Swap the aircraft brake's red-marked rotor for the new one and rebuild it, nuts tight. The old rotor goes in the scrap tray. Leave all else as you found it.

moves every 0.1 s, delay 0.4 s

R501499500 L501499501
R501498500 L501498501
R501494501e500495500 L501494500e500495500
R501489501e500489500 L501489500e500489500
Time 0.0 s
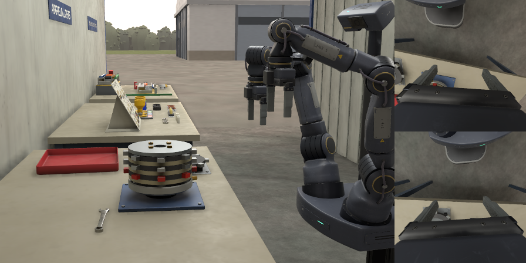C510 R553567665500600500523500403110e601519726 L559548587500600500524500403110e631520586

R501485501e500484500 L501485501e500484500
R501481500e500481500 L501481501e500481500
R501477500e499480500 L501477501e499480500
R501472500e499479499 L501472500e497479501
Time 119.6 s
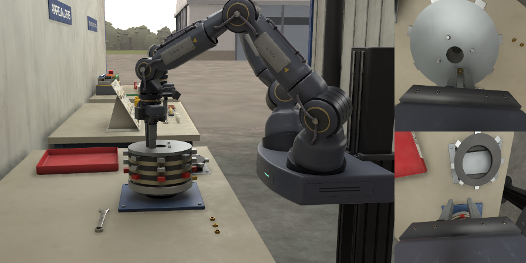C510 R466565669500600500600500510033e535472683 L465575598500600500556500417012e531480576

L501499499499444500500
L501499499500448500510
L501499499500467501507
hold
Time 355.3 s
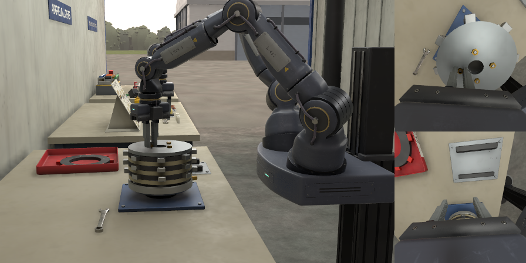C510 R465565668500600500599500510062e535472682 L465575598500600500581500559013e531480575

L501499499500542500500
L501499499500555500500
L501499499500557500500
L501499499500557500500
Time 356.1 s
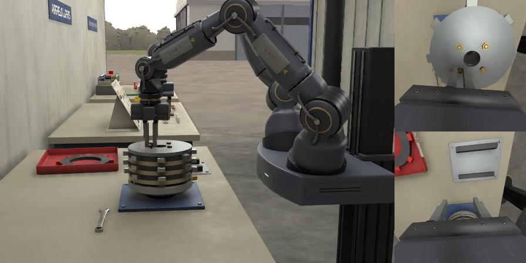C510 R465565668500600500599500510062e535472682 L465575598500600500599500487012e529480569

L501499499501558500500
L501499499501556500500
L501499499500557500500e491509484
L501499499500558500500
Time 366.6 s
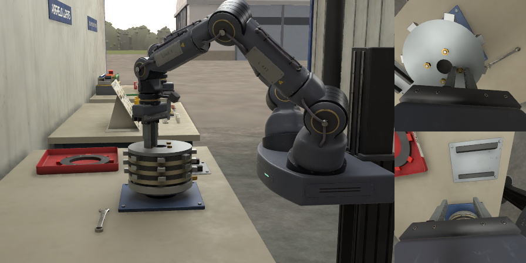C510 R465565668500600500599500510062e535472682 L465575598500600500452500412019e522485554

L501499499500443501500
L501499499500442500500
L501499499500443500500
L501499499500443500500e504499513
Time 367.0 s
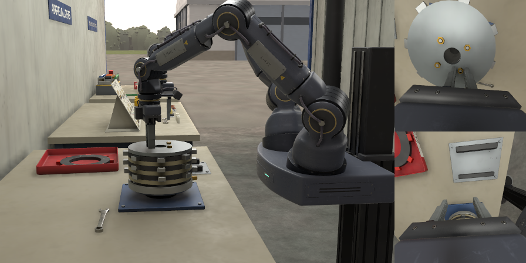C510 R465565668500600500599500510062e535472682 L465575598501600500537500407019e525482560

L501500499500443500500
L501500499500443500500
L501499500500447501490
L501499500500467501500
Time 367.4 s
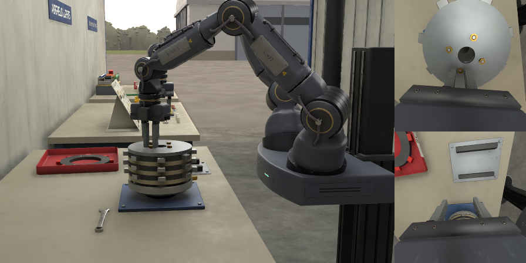C510 R465565668500600500599500510062e535472682 L465575598500600500595500468019e528480567

L501499499500488500500
hold
L501499499500500500495
hold
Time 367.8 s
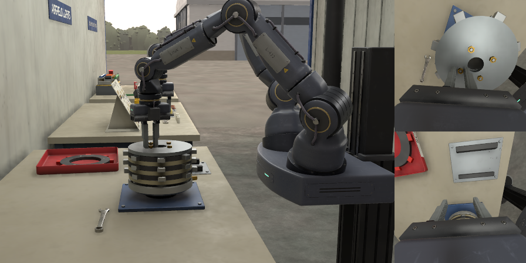C510 R465565668500600500599500510062e535472682 L465575598500600500587500550019e531480574

L501499499500505500504
L501500499500525500500
L501500499500546500500
L501500498500555500500
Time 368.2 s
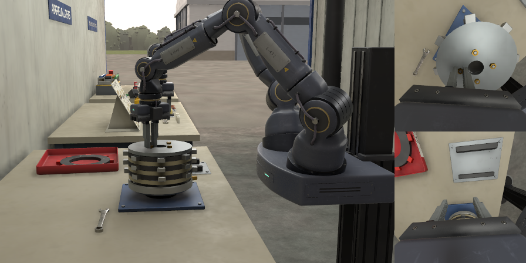C510 R465565668500600500599500510062e535472682 L465575598500600500581500559012e531480575

L501500498501556500500
L501500498501557500500
L501500498500557500500
L501500498500557500500
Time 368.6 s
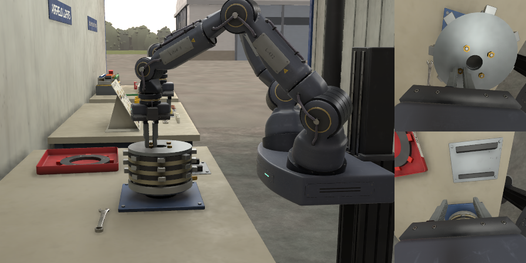C510 R465565668500600500599500510062e535472682 L465575598500600500599500516012e530480572

L500500499500557500500
L500500499500557500500
L500500499500557501500
L500500499501557501500e492507483
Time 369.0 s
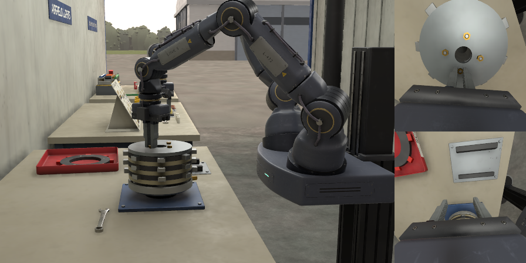C510 R465565668500600500599500510062e535472682 L466575598500600500576500435012e527481565

L500500499501557500500
L500500499500556500500
L500500499500557501500
L500500500500558501500
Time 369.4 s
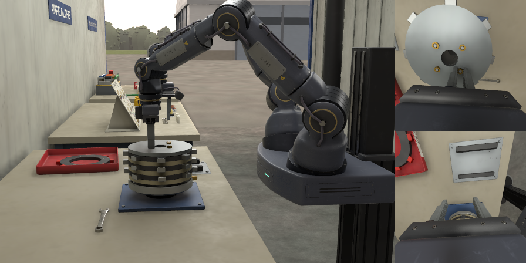C510 R465565668500600500599500510062e535472682 L466575598500600500498500400012e524483558

L500500500500558500500
L500500500500557500500
L500500500500557500500
L501500500501557500500e492512486
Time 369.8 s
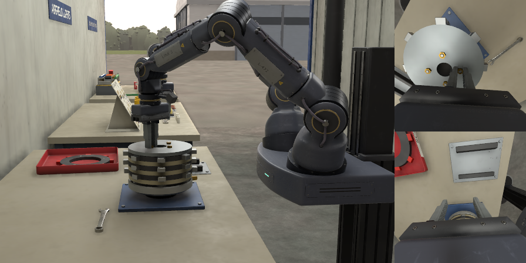C510 R465565668500600500599500510062e535472682 L466575598500600500423500437012e521486552

L501500500501557500500
L501500500500556500500
L501500500500558500500
L501500500501558500500
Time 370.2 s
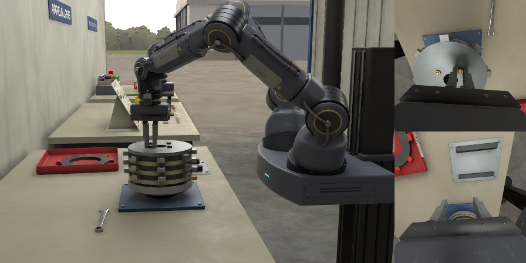C510 R465565668500600500599500510062e535472682 L465575598500600499402500519012e518489547

L501500500501554500510
L501499500500533500507
L502499499500512500500
hold
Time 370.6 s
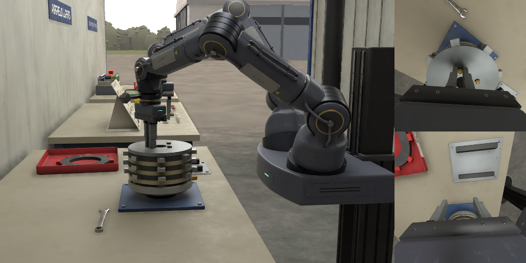C510 R465565668500600500599500510062e535472682 L465575598500600499451501587012e516494542

hold
L501500500
hold
hold
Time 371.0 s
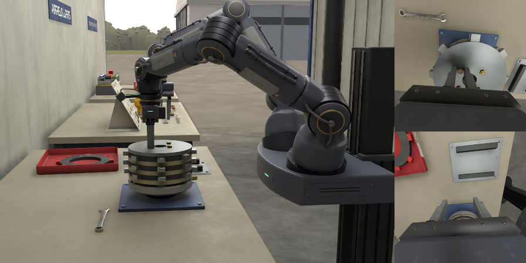C510 R465565668500600500599500510062e535472682 L465575598500600500490500600022e514496540

hold
L501499499500476500500
L501499499500451500500e503494506
L501499500500444501500
L501499500500443501500
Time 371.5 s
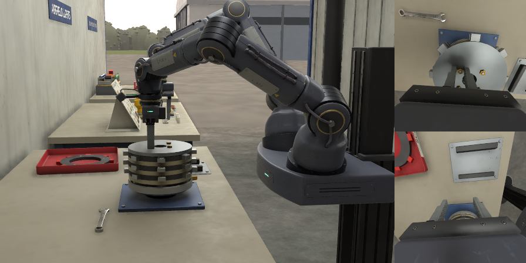C510 R465565668500600500599500510062e535472682 L465575598500600500490500599019e514496540

L501499500500444500500
L501499499500443500500
L501499499500443500500
L502499499500442500500
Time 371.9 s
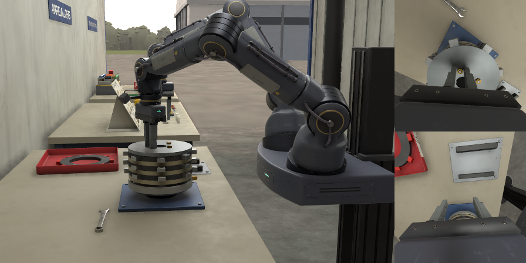C510 R465565668500600500599500510062e535472682 L465575598500600500436500577019e516494543

L501499500500443500500e504494509
L501499500500444500500
L501500499500443500500
L502499499500443500500
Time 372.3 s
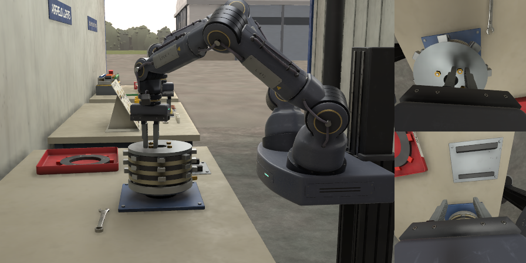C510 R465565668500600500599500510062e535472682 L465575598500600499400500501019e519489548

L502499500500443500500
L501499500500442500500
L501499499500443500500
L501499499500443501500
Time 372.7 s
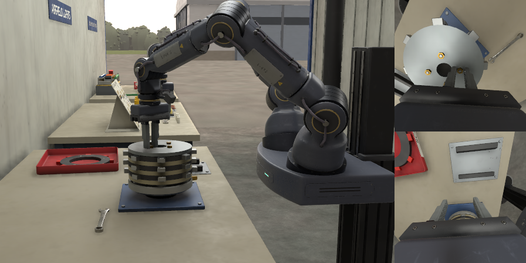C510 R465565668500600500599500510062e535472682 L465575598501600500434500425019e521486552

L501499499500443500500
L501499499500443500500
L501500499500444500500
L501500500500444500500e505499513
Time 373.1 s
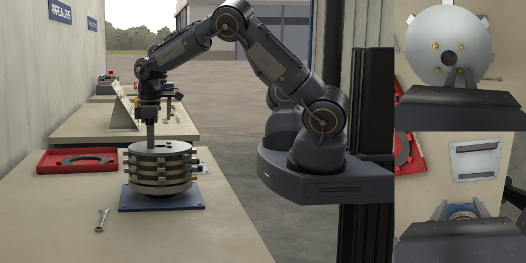C510 R465565668500600500599500510062e535472682 L465575598501600500516500401019e524483558

L501499500500443500500
L501499499500444500500
L501499499500443500500
L501500499500446500490
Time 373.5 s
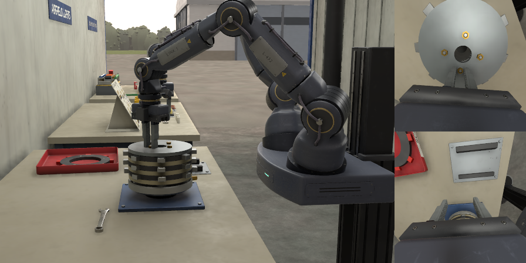C510 R465565668500600500599500510062e535472682 L465575598500600500586500449019e527480565

L501500499500466501500
hold
L501499499500499500500
hold
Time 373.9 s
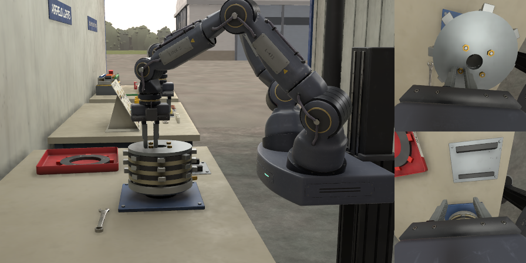C510 R465565668500600500599500510062e535472682 L465575598500600501595499532019e530480572

L501499499
L501499499500500500495
hold
L501499499500504500504
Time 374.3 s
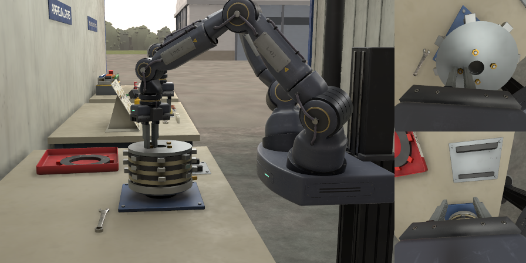C510 R465565668500600500599500510062e535472682 L465575598500600501581500559013e531480575

L501499499500523500500
L501499499500543500500
L501499499500551500500
L501499499500552500500
L501499499500552500500
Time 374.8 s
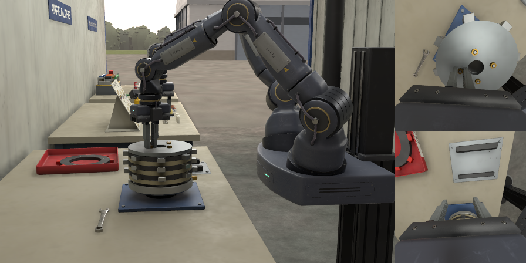C510 R465565668500600500599500510062e535472682 L465575598500600500585500553012e531480575

L501499499501553500500
L501499499501553500500
L501499499500554500500e491505482
L501499499500552500500
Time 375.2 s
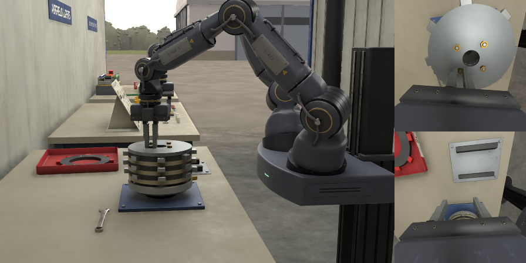C510 R465565668500600500599500510062e535472682 L465575598500600500598500479012e528480569

L500499499500553500500
L500499499500553500500
L500499499501553500500
L500499499501554500500
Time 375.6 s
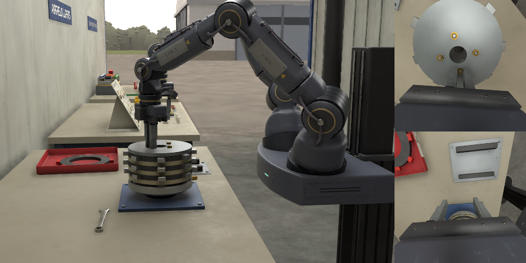C510 R465565668500600500599500510062e535472682 L465576598501600500553499415012e525482562

L500499499500553501500
L500499499500552501500
L500498500500553500500
L500498500500553500500
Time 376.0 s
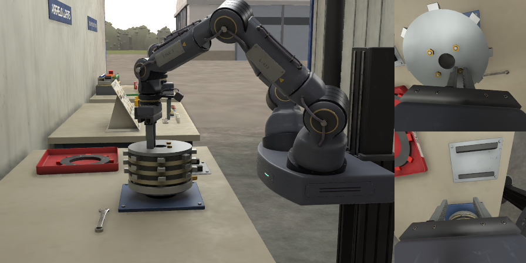C510 R465565668500600500599500510062e535472682 L465576598501600500474500403012e523484556

L501498500501552500500
L501498500501553500500
L501498500500554501500
L501498500500554501500e493511488
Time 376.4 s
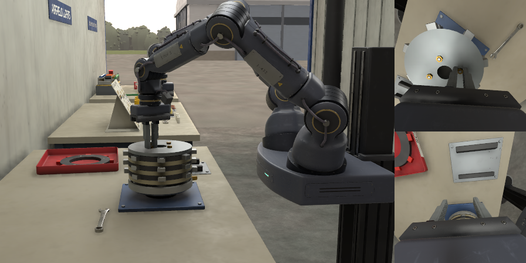C510 R465565668500600500599500510062e535472682 L465576598501600499413500451012e520487551

L501498500500552500500
L501498500501553500500
L501498500501552500500
L501498500500548500500
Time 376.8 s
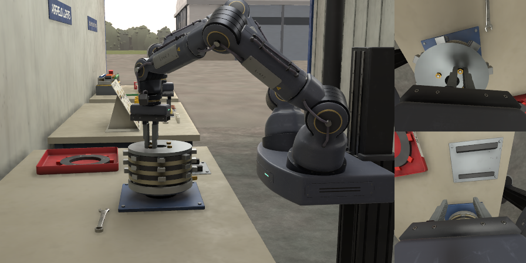C510 R465565668500600500599500510062e535472682 L465576598500600499404500530012e518490546

L501498500500541500500
L501498499500525500500
hold
hold
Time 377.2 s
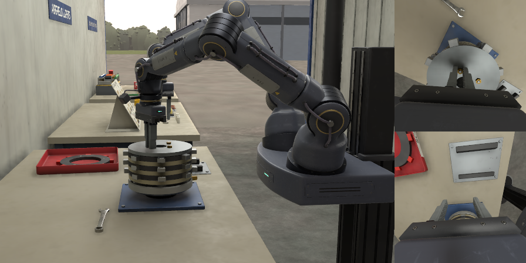C510 R465565668500600500599500510062e535472682 L465576598500600500454500589012e515494542

hold
hold
hold
hold
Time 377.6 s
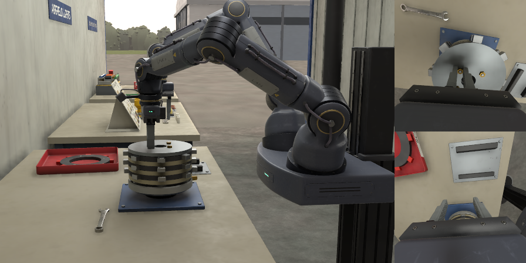C510 R465565668500600500599500510062e535472682 L465576598500600500482500598013e514496540

hold
L502498499500500500510
L502498499500500500508
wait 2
L501499500
hold
L501495500
L501485499
L502476497500499500500
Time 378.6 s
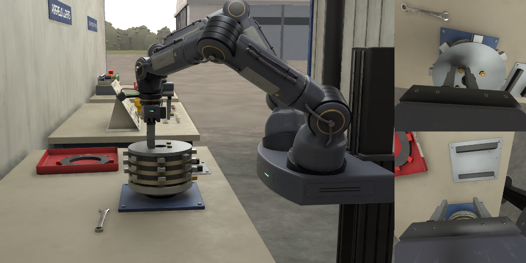C510 R465565668500600500599500510062e535472682 L465575598500600500482500598021e515496540

L504472494500497500500
R500499493500500500472 L509474485500490500500
R498499481 L516481472500480500500
R496500467 L522488461500473500500
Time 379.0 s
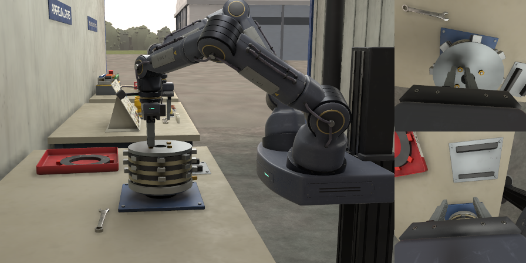C510 R465565668500600500599500510062e535472682 L465572598500600500482500598021e515495540

R495500455 L524492457500470500500e530481471
R494500450 L524494456500469500500
R493500449 L524495456500469500500
R493500449 L525495456500469500500
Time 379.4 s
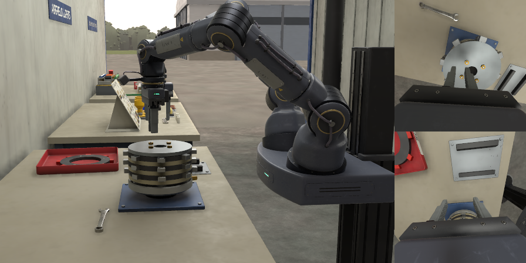C510 R465565664500600499599500510062e534472681 L469562592500600500466500594021e522488535

R494500449 L525495457500469499500
R494500450 L524494458500470499500
R493501451 L524494458500470500500
R493501450 L524495457500469500500
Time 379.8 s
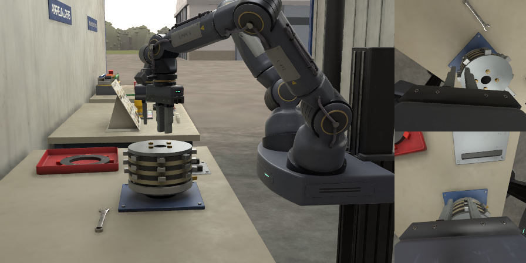C510 R461565644500600500599500510034e527474673 L479559572499600500427500569021e537479524

R494501451 L524495457500470499500
R493501449 L525494456500469499500
R493500451 L524495458499470500500
R494500450500499500500 L524495458499469500500
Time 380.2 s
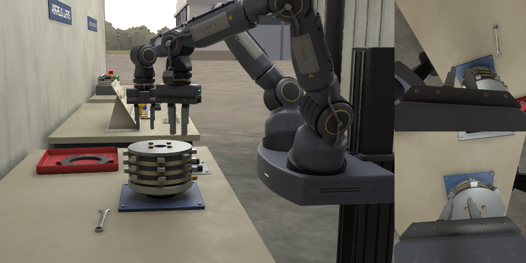C510 R458566621500600500599500510034e519478661 L489557553499600500404500527021e555471518

R494501450 L524494459500470500500
R493501449 L521495464500474500500
R493500451 L516496474500481499500
R494501459 L509498485499489499500
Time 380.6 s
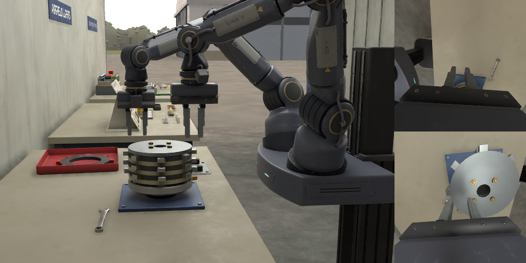C510 R454566599500600500599500510034e513485646 L499555534500600500402500481021e570466519

R496501469 L504498494499495500500
R498499482500500501500
R499498494
R500499500
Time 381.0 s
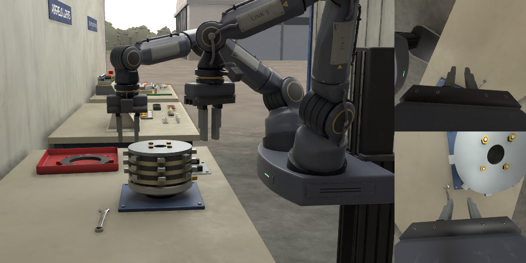C510 R451567576501600500599499511034e508496628 L508553518500600500417500445021e580464521

hold
hold
hold
hold
